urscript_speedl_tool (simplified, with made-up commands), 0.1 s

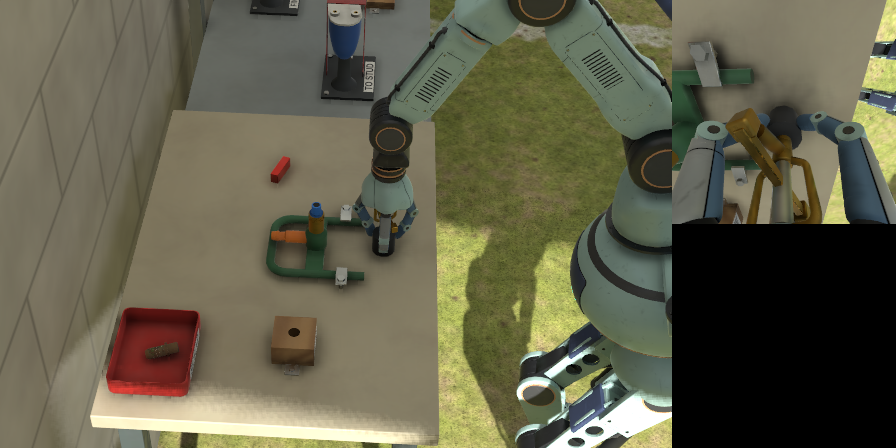R 108 1382 1458, 0 100 -1, 82 0 -57, 35, tips 0 -27 145, 21 12 145, -22 12 145. Base. Camera 2265, 1 68 73, 100 -1 0

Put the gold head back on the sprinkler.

speedl(in_tool([0.000, 0.001, -0.054, 0.00, 0.00, 0.00]), a=5)
rq_move(219)
set_thumb([0.000, 0.000, 0.000])
set_index([0.000, 0.000, 0.000])
set_middle([0.000, 0.000, 0.000])
set_base([0.000, 0.000, 0.00])
